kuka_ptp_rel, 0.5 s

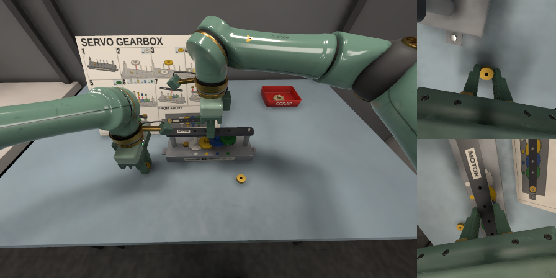R joints 112 22 -90 96 -120 112 135, 521 -59 98, 0 0 -100, 99 -12 0, 25. L joints 102 37 -93 112 118 -105 12, 484 137 14, 0 0 -100, -99 12 0, 24. Torso joints 185. Base. Head -8 49. Camera 216 -11 413, 65 -9 -75, -14 -99 0

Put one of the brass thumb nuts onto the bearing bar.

R: PTP_REL {A1 0.56, A2 0.10, A3 0.17, A4 0.07, A5 0.35, A6 0.46, A7 -0.19}
R: GRIP(40.5)
L: GRIP(0.0)
